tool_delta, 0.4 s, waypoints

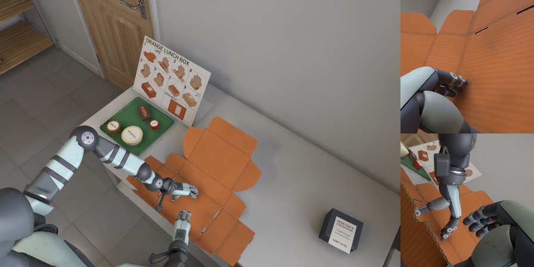R -70 1076 343, 7 83 55, 13 -55 82, 62, tips 12 0 104, 17 76 106, 3 75 105, -10 76 102. L -69 1153 472, 4 100 1, -98 4 -18, 81, tips 13 11 103, 18 -89 104, 3 -90 105, -11 -90 102. Base. Camera 1166, 0 82 57, 100 0 0

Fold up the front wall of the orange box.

R473539526513500500483t500510500i500499500m500500500r500500500 L501504510498501501500t501496501i500499500m501498501r500500500 B500500500
